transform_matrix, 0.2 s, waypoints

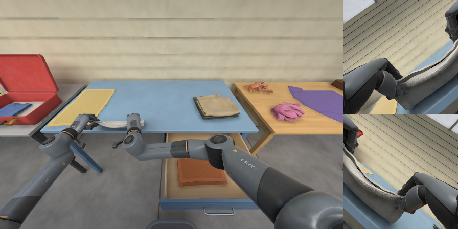R 605 225 920, 67 15 -72, 71 15 69, 4, tips 16 32 125, 24 51 125, 6 55 126, -13 48 121. L 603 447 923, 69 -11 -71, -70 11 -70, 5, tips 17 -31 125, 24 -52 125, 6 -53 126, -13 -48 121. Base. Head 0 43. Camera 134 0 1417, 73 0 -68, 0 -100 0
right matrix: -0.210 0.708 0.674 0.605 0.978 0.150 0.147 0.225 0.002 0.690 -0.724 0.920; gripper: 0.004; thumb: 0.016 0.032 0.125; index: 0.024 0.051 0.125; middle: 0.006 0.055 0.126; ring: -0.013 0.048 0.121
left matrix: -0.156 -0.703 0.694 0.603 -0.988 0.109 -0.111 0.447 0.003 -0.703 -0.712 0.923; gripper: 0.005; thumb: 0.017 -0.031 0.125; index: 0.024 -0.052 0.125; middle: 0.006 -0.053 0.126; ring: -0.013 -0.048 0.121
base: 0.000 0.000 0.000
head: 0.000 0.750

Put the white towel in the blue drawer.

right matrix: -0.194 0.746 0.637 0.594 0.981 0.144 0.130 0.219 0.005 0.650 -0.760 0.945; gripper: 0.000; thumb: 0.020 0.067 0.111; index: 0.022 0.033 0.117; middle: 0.006 0.041 0.120; ring: -0.012 0.048 0.121
left matrix: -0.173 -0.737 0.654 0.592 -0.985 0.126 -0.119 0.440 0.005 -0.664 -0.747 0.946; gripper: 0.000; thumb: 0.021 -0.066 0.111; index: 0.022 -0.033 0.117; middle: 0.006 -0.042 0.120; ring: -0.013 -0.047 0.121
